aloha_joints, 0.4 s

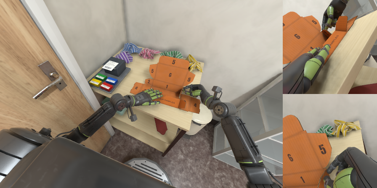R joints 26 27 -29 93 54 -36 52, 575 -70 848, 16 87 -47, 99 -17 1, 0, tips 16 40 121, 16 61 123, 6 43 70, -10 40 63, -21 39 57. L joints 3 28 -21 116 40 -49 -13, 447 108 770, 29 -22 -93, -71 61 -37, 28, tips 56 -104 74, 23 -143 97, 1 -152 103, -18 -145 97, -40 -123 85. Torso joints 372. Base. Camera 89 24 1335, 59 22 -78, 35 -94 0
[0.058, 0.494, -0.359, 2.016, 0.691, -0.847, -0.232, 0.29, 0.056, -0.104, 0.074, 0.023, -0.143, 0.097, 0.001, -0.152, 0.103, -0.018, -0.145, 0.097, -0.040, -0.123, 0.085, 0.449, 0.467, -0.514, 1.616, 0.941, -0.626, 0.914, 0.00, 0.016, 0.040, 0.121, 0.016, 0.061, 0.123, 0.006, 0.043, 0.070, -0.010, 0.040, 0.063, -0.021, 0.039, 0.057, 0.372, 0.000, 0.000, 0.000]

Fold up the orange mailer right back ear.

[0.091, 0.495, -0.393, 1.983, 0.701, -0.914, -0.236, 0.13, 0.056, -0.104, 0.073, 0.028, -0.135, 0.106, 0.015, -0.137, 0.116, -0.018, -0.145, 0.097, -0.040, -0.123, 0.085, 0.460, 0.447, -0.536, 1.589, 0.957, -0.621, 0.892, 0.00, 0.017, 0.045, 0.119, 0.017, 0.051, 0.120, 0.007, 0.043, 0.065, -0.010, 0.041, 0.059, -0.021, 0.041, 0.054, 0.372, 0.000, 0.000, 0.000]
